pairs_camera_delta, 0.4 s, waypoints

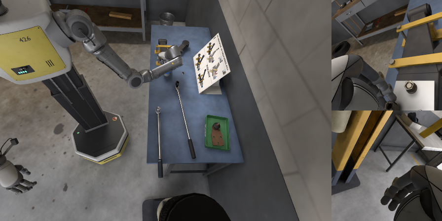R -633 317 730, -7 50 87, 60 72 -36, 43, tips 14 21 134, 25 81 135, 7 80 136, -11 81 131. L -17 -378 1279, -7 50 86, 64 69 -34, 10, tips 16 -37 134, 26 -64 136, 6 -62 134, -11 -46 60. Base. Camera 1025, 7 -50 -87

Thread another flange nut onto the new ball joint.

R: position x=+1 y=+0 z=+0 rotation rx=-0.2 ry=+0.6 rz=+0.0 grip=+1 thumb thumb_x=+0 thumb_y=-1 thumb_z=+0 middle middle_x=+0 middle_y=+1 middle_z=+0 ring ring_x=+0 ring_y=+0 ring_z=+0 | L: position x=+0 y=+1 z=+3 grip=-10 thumb thumb_x=-2 thumb_y=-6 thumb_z=-2 index index_x=-2 index_y=+7 index_z=-2 middle middle_x=+0 middle_y=-1 middle_z=+1 ring ring_x=+0 ring_y=+0 ring_z=+1 | base forward=+0 left=+0 turn_left=+0.0
